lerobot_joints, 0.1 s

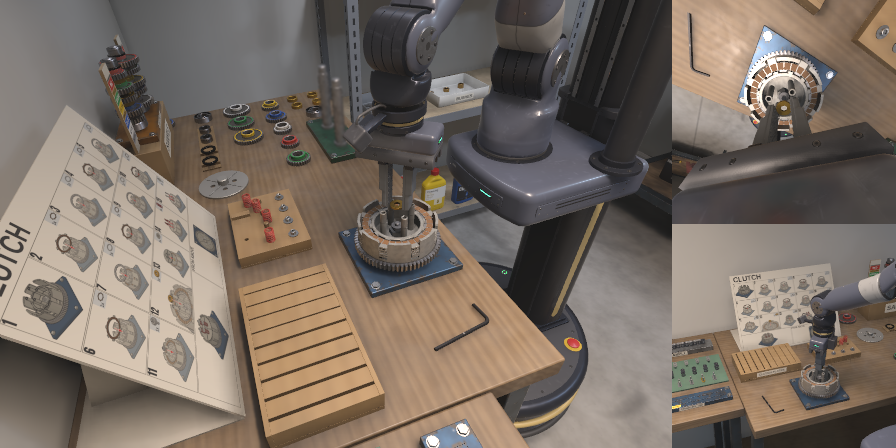R joints -27 26 96 0 58 -18, 419 186 992, 0 0 -100, 71 -70 0, 21. Torso joints 525. Base. Camera 635 631 1344, -20 -75 -63, -95 31 -8
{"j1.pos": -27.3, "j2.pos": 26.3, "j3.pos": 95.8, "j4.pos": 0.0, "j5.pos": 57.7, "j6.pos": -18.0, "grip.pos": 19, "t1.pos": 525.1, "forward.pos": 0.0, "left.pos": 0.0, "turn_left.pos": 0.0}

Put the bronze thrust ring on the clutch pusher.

{"j1.pos": -27.3, "j2.pos": 26.6, "j3.pos": 96.0, "j4.pos": 0.0, "j5.pos": 57.3, "j6.pos": -18.0, "grip.pos": 0, "t1.pos": 525.2, "forward.pos": 0.0, "left.pos": -0.1, "turn_left.pos": 0.0}
